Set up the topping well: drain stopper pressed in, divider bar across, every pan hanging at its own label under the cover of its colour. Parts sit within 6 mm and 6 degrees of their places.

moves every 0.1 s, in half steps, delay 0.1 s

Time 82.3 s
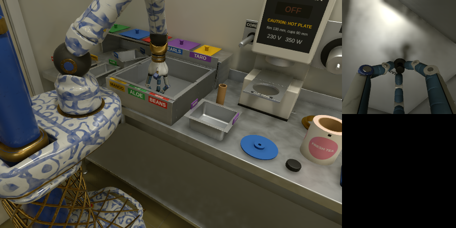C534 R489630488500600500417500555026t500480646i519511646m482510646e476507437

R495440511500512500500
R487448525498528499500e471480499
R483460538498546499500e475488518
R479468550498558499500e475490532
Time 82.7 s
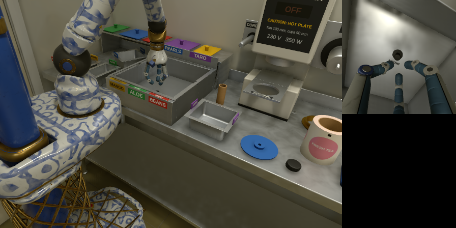C534 R487619491501600499426501568027t500478647i519511646m482510646e469502434

R476468555499562497500
R475470557499564497500
R475470557500566496500
R473470556500566496500
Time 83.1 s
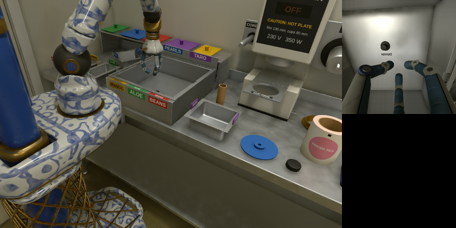C534 R482612503502600498465503594027t500478647i519511646m482510646e463500442

R473468556502564496500
R476470555502564496500
R476470555502566496500
R474470554500566496500
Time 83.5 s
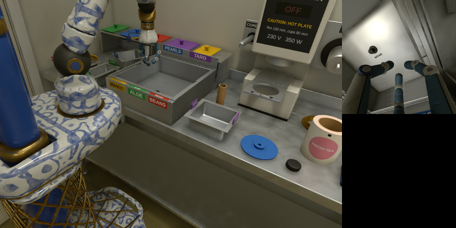C534 R477605515504600497513502599027t500478647i519511646m482510646e458499449

R474470554500566496500
R474470554503564495500
R476470555503564495500e490510533
R476474555503566495500
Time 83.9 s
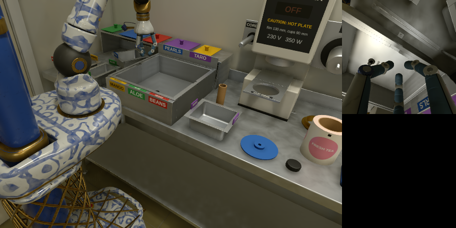C534 R471599527506600496558500581027t500478647i519511646m482510646e454500457

R480480553503566495500
R482490549503564495500
R483500545504564493500
R489512544504566493500
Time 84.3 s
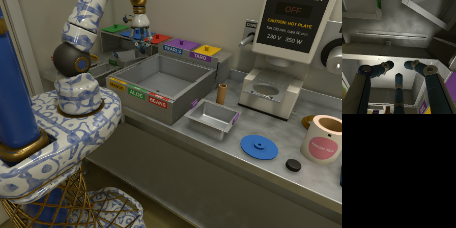C534 R467595538507600494589496545027t500478647i519511646m482510646e451504465

R492522541504566493500
R497534537505564491500
R500544531506564492500
R501552530506564492500
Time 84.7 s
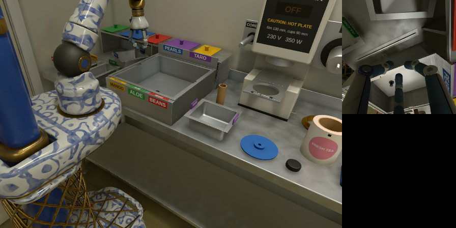C534 R466601547510599493599490497027t500478647i519511646m482510646e449509475

R503556529505564491500
R504556527505558491500e497536537
R502554521505548494500
R503548513505530496500
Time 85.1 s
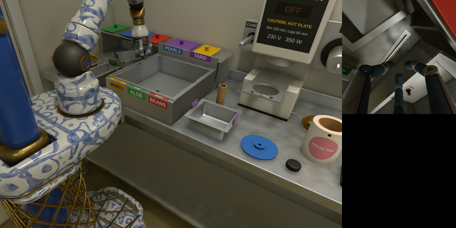C534 R466613553512599491588486454027t500478647i519511646m482510646e447517484

R500540504502514496500
R500522500
hold
R500500500502500501500
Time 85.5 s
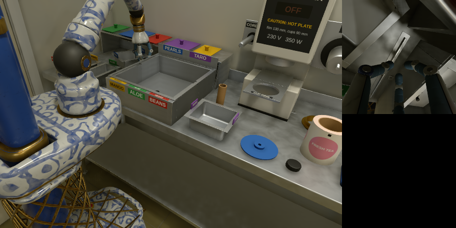C534 R467620554513599491582485445027t500478647i519511646m482510646e447521488

hold
hold
R491504486
R482512470
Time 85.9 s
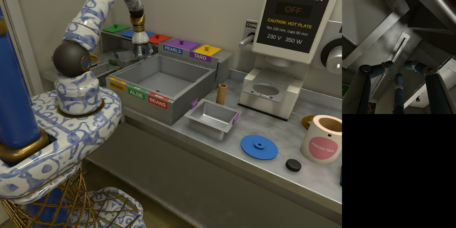C534 R466620554512599492582485445027t500478647i519511646m482510646e447521488

R469520455
R463526445
R459528440
R460528441498500499500
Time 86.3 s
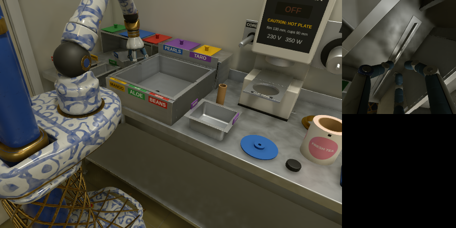C534 R460625543512599492582485445027t500478647i519511646m482510646e444516484

R471534456
R482540473
R492540489
R497532496
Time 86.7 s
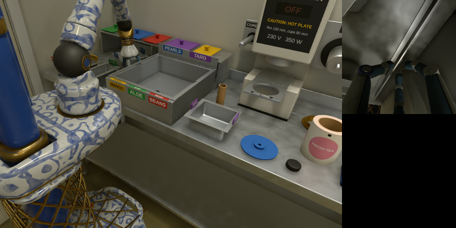C534 R454633535513599491582485445027t500478647i519511646m482510646e441513483

R500518500
hold
R500500500
hold
Rt500503500i498498500m501499500
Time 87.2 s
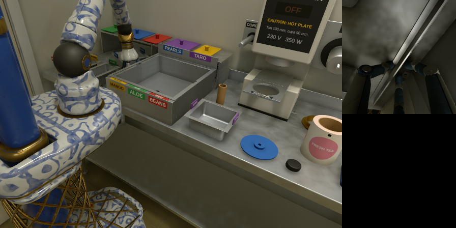C534 R454636535513599491582485445027t500478647i519511646m482510646e441515485

Rt500505500i496497500m503498500
R499502502502500501500
Rt500505500i496498500m503498500
Rt500499500i496498500m504498500
Ri496498500
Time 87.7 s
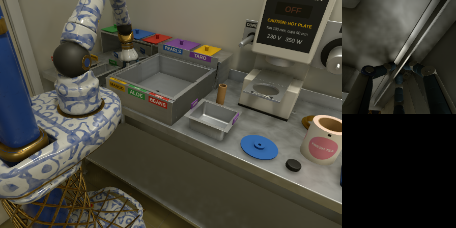C534 R454637535512599492582486445018t500484646i515509646m484509646e441515485

Rt500497500i496497500m504498500
Ri496497500m504498500
R500500500i496497500
Ri495497500m504498500
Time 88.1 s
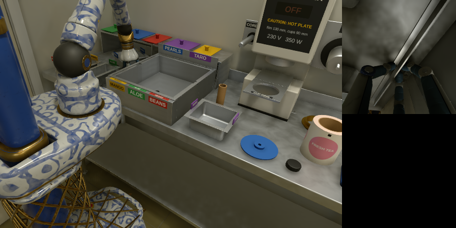C534 R454637535512599492582486445013t500483646i511506647m488507646e441515485

Ri495497499m504497500
Ri494497499m504497500
Ri495497499m505497500
Ri498498499m503498499
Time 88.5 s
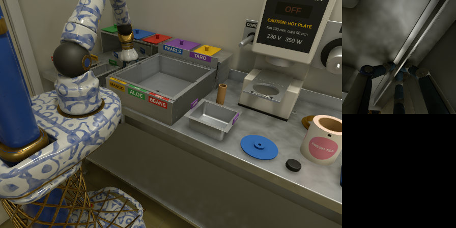C534 R454637535512599492582486445009t500482646i507505647m492505647e441515485

Rt500514494i482489487m518489487
Rt500528483i467480467m533481468
R500498500t500537473i459476450m540477451
R500480500i461478453m539478454e505490489
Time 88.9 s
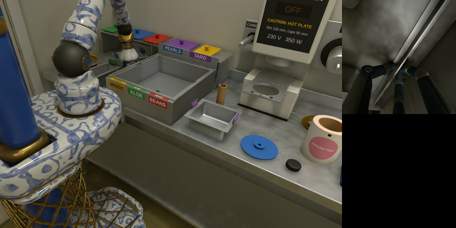C534 R454636535512599492582486445004t500482646i505502646m494502646e441515484

R498456499500498500500i461479455m539479456
R493430496500494500500
R487410495500488500500
R481398493502482501500
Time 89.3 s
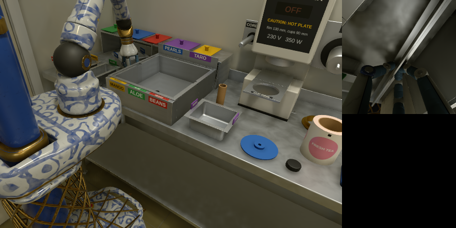C534 R453628535512599493583486447003t500482647i504501645m495501645e441511480

R478392491502480501500
R475390492502478501500
R477390493500478500500
R477392493500478500500
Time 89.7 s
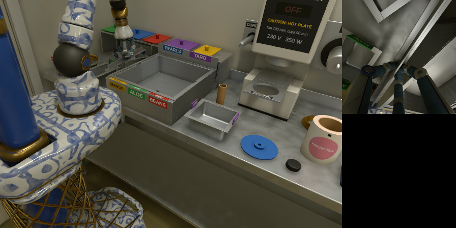C534 R449605534513599496590487459003t500482647i504501645m495501645e437500467

R480392492499476502500
R493394487498470504500
R513400484495460504500
R547424479492450507500
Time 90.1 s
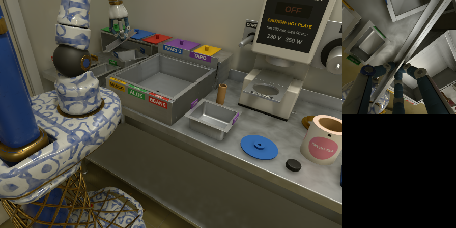C534 R445582532513599499596487477003t500482647i504501645m495501645e433494455

R578454475486442509500
R598482472486438511500
R604504468487438511500
R602522460492442512500e545508496
